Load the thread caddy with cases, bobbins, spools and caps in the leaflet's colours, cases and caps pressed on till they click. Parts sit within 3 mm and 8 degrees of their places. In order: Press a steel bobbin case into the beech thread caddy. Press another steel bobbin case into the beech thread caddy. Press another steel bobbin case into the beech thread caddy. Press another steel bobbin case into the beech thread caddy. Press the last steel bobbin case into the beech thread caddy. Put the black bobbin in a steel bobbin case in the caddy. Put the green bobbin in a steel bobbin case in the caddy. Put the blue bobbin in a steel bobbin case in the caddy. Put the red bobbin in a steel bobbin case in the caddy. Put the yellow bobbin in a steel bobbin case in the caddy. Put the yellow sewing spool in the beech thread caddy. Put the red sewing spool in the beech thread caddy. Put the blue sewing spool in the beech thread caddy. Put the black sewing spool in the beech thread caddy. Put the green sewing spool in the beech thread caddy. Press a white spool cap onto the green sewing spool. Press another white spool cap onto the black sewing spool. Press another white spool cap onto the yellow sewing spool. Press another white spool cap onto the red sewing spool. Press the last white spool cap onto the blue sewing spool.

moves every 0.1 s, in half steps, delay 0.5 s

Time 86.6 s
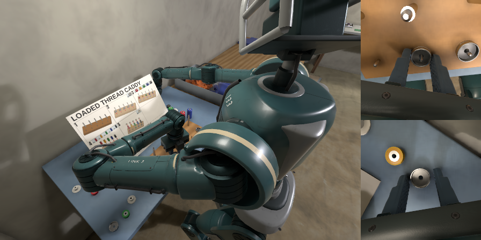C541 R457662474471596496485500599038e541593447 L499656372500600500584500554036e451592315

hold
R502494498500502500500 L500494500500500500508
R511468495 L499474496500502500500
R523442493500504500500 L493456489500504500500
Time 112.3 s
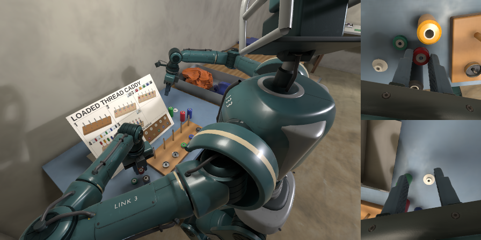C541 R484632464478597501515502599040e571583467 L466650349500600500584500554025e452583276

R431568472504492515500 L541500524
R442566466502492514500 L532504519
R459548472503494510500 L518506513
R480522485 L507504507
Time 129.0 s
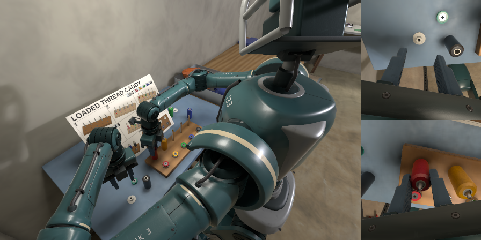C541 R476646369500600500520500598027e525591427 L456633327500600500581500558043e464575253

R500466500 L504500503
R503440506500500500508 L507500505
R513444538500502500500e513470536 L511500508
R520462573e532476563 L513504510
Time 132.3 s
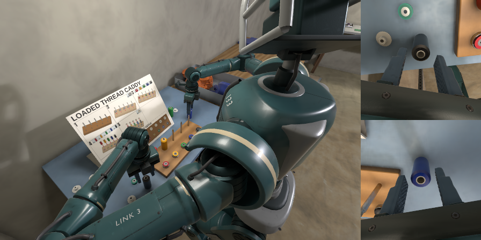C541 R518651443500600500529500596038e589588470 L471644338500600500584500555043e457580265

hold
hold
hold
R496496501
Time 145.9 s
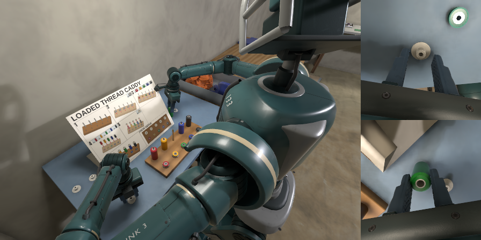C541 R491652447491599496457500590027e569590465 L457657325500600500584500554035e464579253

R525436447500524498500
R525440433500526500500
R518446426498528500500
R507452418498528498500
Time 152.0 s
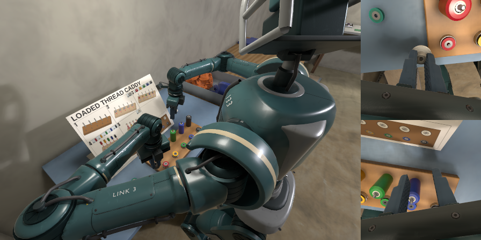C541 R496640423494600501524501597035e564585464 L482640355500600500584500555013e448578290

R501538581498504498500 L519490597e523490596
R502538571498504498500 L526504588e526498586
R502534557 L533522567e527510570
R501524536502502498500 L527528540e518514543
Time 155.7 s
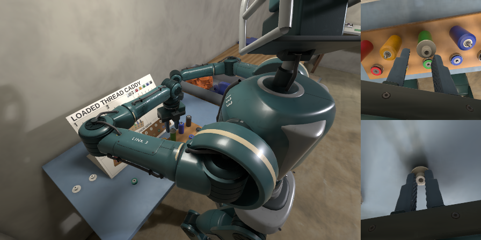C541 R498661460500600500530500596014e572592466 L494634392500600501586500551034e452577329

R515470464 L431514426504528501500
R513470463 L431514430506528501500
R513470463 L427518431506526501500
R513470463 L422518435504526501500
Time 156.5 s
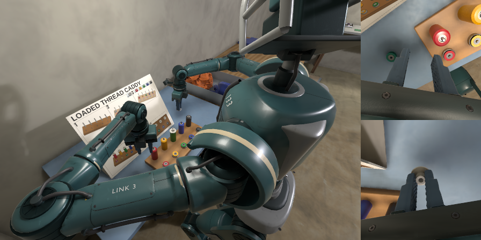C541 R504647444500600500530500595014e575586468 L465635357502600510599497510034e452577275

R513474461 L405526487504528501500
R514478459 L405530503506526501500e483508532
R513482461 L407536515506526501500e477512547
R513488465 L410542522506528501500e476516557
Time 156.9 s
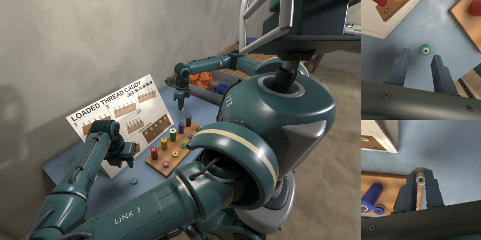C541 R506641437500600500530500595014e575585468 L449639346503599513600498492034e456577265

R509500475 L432548525506524503500
R506510485 L454548524504520503500
R503510492 L477530517
hold
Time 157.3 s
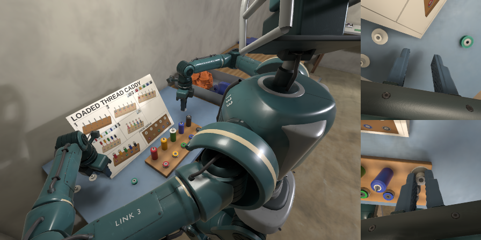C541 R510635428499600500530500595014e573583468 L426646342507599516595498470034e454580269

L500500502
hold
R502502500
R517506494 L500502500
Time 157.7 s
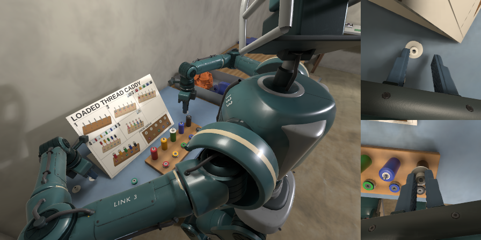C541 R511635423500600500530500595014e572583468 L413655346510598517589499455034e451583278

R530512490 L500504500
R523514493 L500504498
R508514499 L500504498
R500516500 L498508498
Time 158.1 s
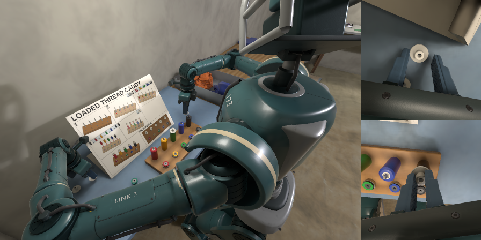C541 R511635423499600500530500595014e573583468 L412657347509598517589500454034e451584279

R500518500500500498500 L498510498
R500520500 L500510500502502500500
R500518500 L500510500502502500489
R500510500 L498510500500500500500
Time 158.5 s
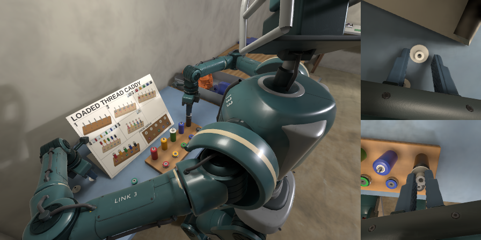C541 R516637421499600500530500595014e575584468 L412657347509598517589500454034e451584279

R502500500 L498508502
R502498500 L500506502
hold
hold
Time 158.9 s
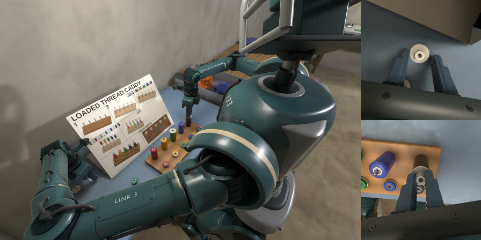C541 R516640421500600500530500595014e575586468 L412659347509598518589500454034e451585279

hold
hold
hold
R502498500500498500510 L500498500500500500477
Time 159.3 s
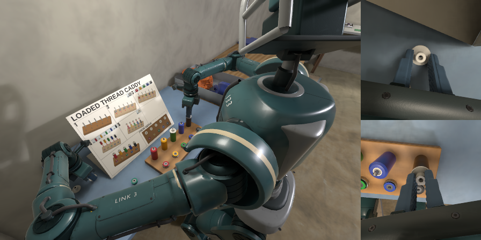C541 R516640421500600500530500595014e575586468 L412661347509598518589500454023e451586280

R502498500500498500507
hold
hold
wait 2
R498490502500500500513 L505488493500496500500
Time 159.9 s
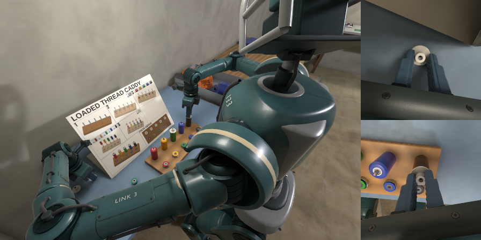C541 R516640421500600500529500596018e575586468 L412661347509598518589500454016e451586280

R495472503500496502500 L511466479500488500500
R483468518499490506500e505476505 L532450472500480500500
R466478540500484512500 L568448477500474500500
R454494556500480516500 L590456488500472500500
R449504562500478516500 L599460500498470498500
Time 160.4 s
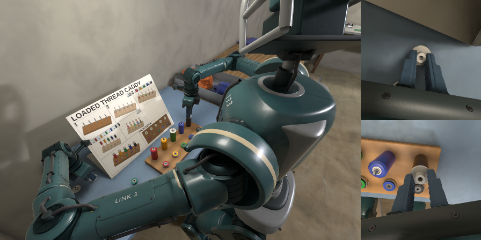C541 R516639421500600500529500596021e575586468 L412660347509598518589500454014e451586280

R449512560500476516500 L599466516498470498500e511482477
R451514560500476516500 L594468535500472498500
R453516560500478516500 L590470551500472498500
R451518560500478516500 L584472562500470498500
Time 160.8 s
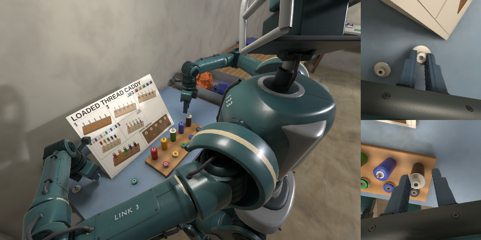C541 R511634427494600499520502598034e577582469 L422650342505598519595501469014e455581269

R453520560500478516500 L575474569500470500500
R455520560500478516500e500508498 L570476576500470500500
R459520561500478516500e498508498 L568478580500470500500
R463524562502478518500e498512498 L567480582500470498500
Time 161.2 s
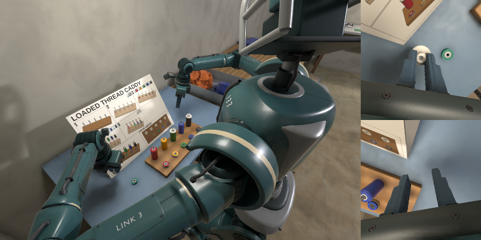C541 R500637441483598496502504600034e580584469 L443642347501598520600501491014e458578262

R467528562502476518500 L570482580500468498500
R471530563500476516500 L570486578500468500500
R476532555500480514500 L569494568500472500500e495500606
R482530542500484512500 L565502553500476500500e502500589
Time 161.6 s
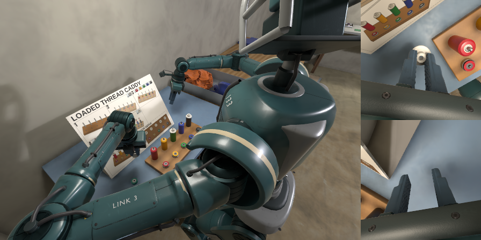C541 R489642456472595491483504598034e580587469 L462636365496598520599501516014e450578280

R489522525501490508500 L548506533502482500500e506502561
R495510509501496504500 L522504513
hold
hold
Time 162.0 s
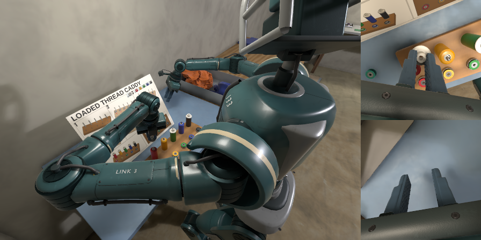C541 R483648467464592485467502594034e579590468 L475633380493598518593500536014e447578299

hold
L506506487
L511510475
R500500500 L509512479
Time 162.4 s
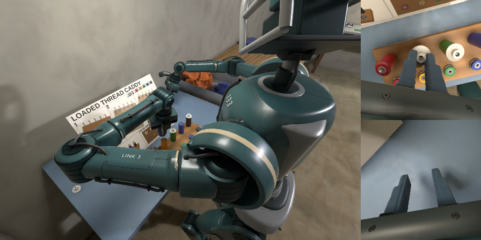C541 R481652472460590483461500592034e577593467 L484634386491598518589500545014e448578313

L503512492
L500516500
L500518500
L500520500
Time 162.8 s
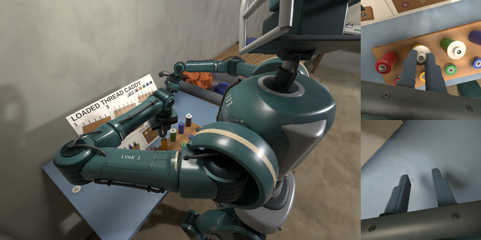C541 R481652472460590483461500592034e577593467 L484635384491598518589500545014e448579312

L500518500
L500510500
L500500500
hold
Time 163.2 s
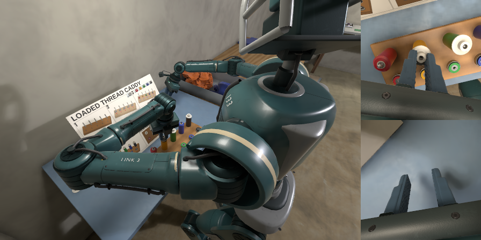C541 R481652472460590483461500592034e577593467 L485638382491598518589500545014e448580310

L500498500
hold
hold
L500498500498500500510
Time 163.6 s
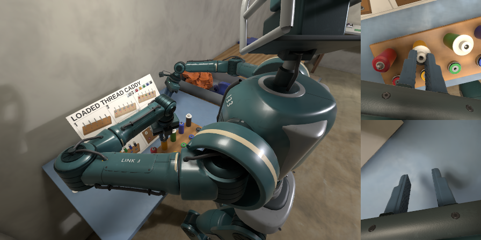C541 R481652472460590483461500592034e577593467 L485638382491598518589500545014e448581310

L500498500498500500507
L500500500500500500500
hold
L498498498500500500513
L485478490
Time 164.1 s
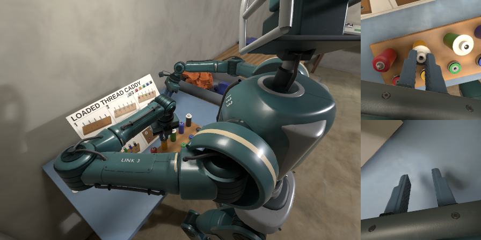C541 R481652472460590483461500592034e577593467 L485638382491598518589500545015e448581310

L469460478
L443468460
L423484447
L413498442
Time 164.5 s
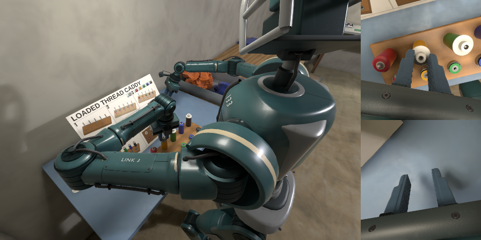C541 R481652472460590483461500592034e577593467 L485638382491598518589500545021e448581310

L409506443e513492405
L409514443498500498500e517492418
L409516445494502497500
L409518443492502497500
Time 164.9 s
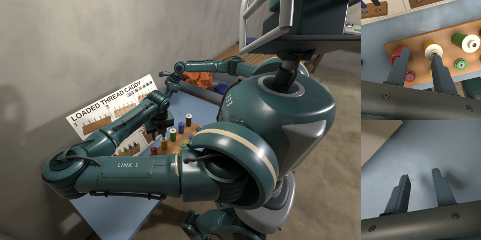C541 R481652472460590483461500592034e577593467 L478632377491598518589500545034e447578301

L411520445492502497500
L410522447492504497500
L408524447492504497500
L408526449492502497500
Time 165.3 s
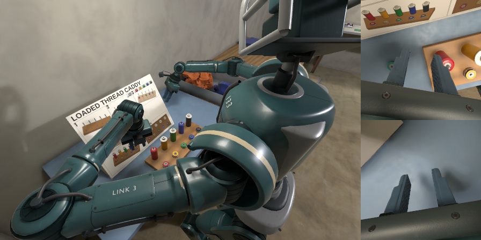C541 R481652472460590483461500592034e577593467 L458633365491598518589500545034e450576281

L408526451492502499500e500502502
L407530457494504499500e494498513
L406536463494504497500e491508525
L406542477492504497500e483516548
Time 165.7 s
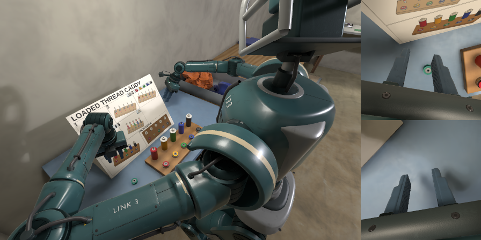C541 R481652472460590483461500592034e577593467 L438638352495599512590500543034e453577272

L408546491492504499500
L425542516492502499500
L447534535494502499500
L472518528
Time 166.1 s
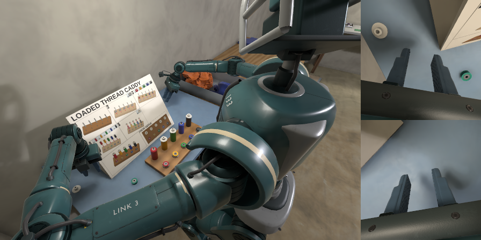C541 R481652472460590483461500592034e577593467 L415645340498600506591500541034e453579273

hold
hold
hold
L499500504
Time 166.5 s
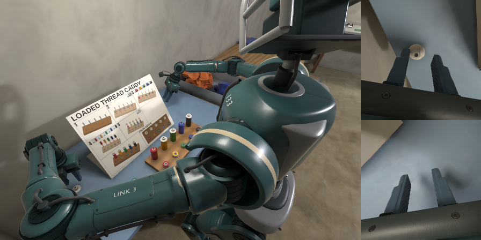C541 R481652472460590483461500592034e577593467 L399653339500600501592499539034e449582285

hold
B501498502
B504492510
B507484520
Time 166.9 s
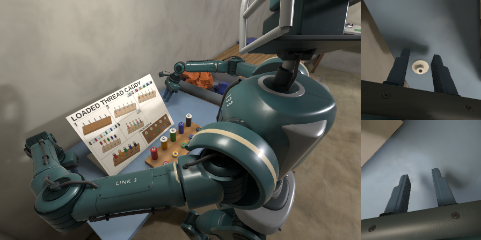C541 R481652472460590483461500592034e577593467 L395655342500600500592500538034e448584292

B511477528
B513472533
B514471535
B513472535
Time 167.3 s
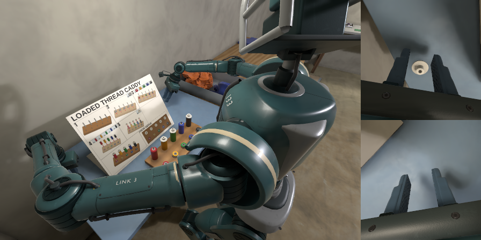C541 R481652472460590483461500592034e577593467 L395655342500600500592500538034e448584292

B512476531
B509482523
B505490512
hold
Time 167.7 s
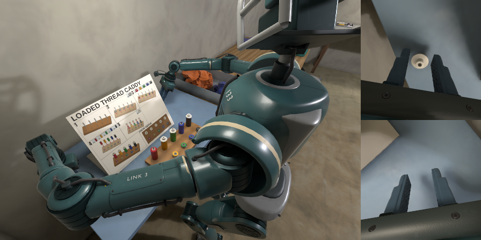C541 R472652475462590480453500588034e566593481 L398655338500600500588500547034e457584293

hold
hold
hold
hold
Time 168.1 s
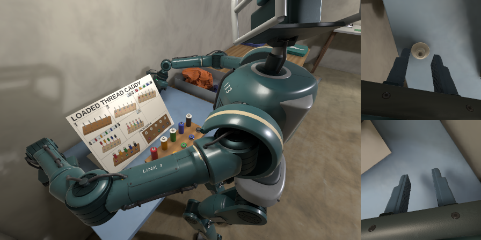C541 R463652477464590476446500584034e558593488 L400655335500600500584500554034e461584294

L500514498
L500528498500500500488
L500530500
L502522500
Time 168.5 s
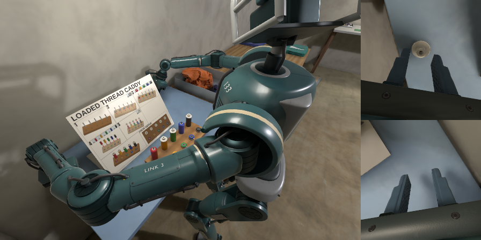C541 R462652477464590476446500584034e557593489 L400655335500600500584500554034e462584294

L500510500
hold
L500500500
L500500500500500500478
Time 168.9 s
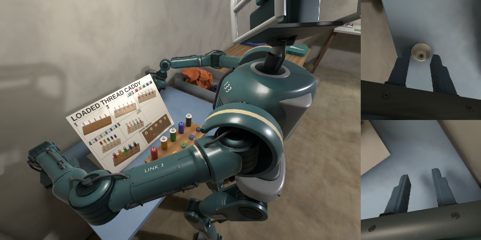C541 R462652477464590476446500584034e557593489 L400659334500600500584500554027e462585295

hold
hold
hold
R500498498 L504496501
R501492496498500498500 L514476504
